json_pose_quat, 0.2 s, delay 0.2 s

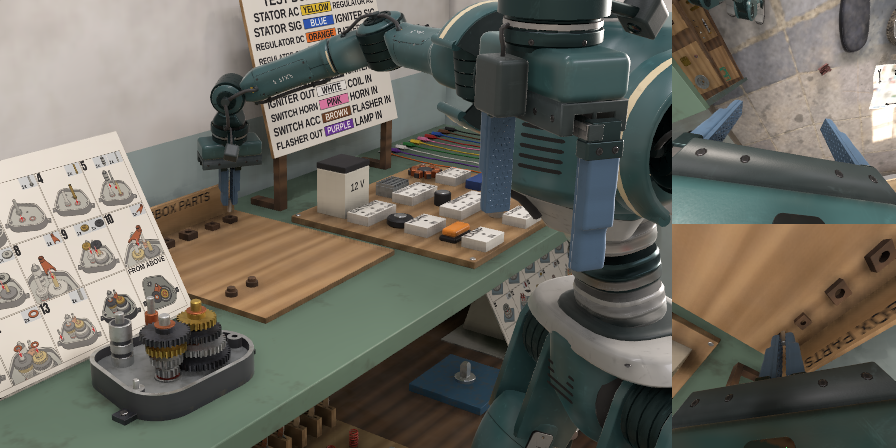R 313 -732 71, 0 -18 -98, 100 3 0, 7. L 362 447 417, 0 0 -100, 0 100 0, 110. Base. Camera 696 994 635, -31 -89 -33, -95 33 0
{"right": {"position": [0.313, -0.732, 0.071], "rotation": [0.064, 0.693, 0.715, -0.064], "gripper": 0.007}, "left": {"position": [0.362, 0.447, 0.417], "rotation": [0.000, 0.000, 1.000, 0.000], "gripper": 0.110}, "base": [0.000, 0.000, 0.000]}

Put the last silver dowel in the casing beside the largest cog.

{"right": {"position": [0.335, -0.635, 0.074], "rotation": [0.063, 0.682, 0.726, -0.064], "gripper": 0.000}, "left": {"position": [0.363, 0.447, 0.417]}}
